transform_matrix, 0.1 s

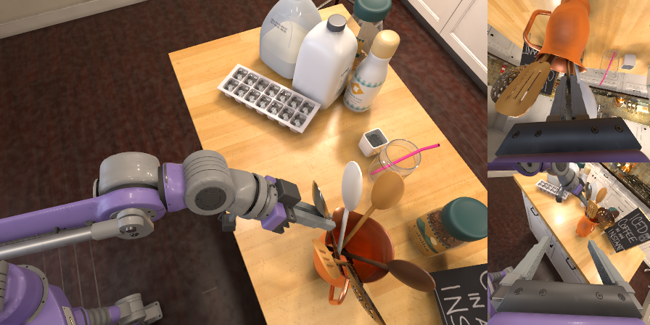R 364 -172 384, 62 54 -58, 75 -63 21, 80. L 680 8 249, 73 -35 -59, 19 93 -32, 7. Camera 503 -85 791, 14 42 -90, 94 -35 -2
right matrix: 0.253 0.747 0.615 0.364 0.558 -0.632 0.538 -0.172 0.790 0.208 -0.576 0.384; gripper: 0.080
left matrix: -0.657 0.191 0.729 0.680 -0.125 0.927 -0.355 0.008 -0.743 -0.324 -0.585 0.249; gripper: 0.007

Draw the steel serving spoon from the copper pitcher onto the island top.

left matrix: -0.658 0.197 0.727 0.677 -0.120 0.925 -0.359 0.015 -0.743 -0.324 -0.585 0.267; gripper: 0.000
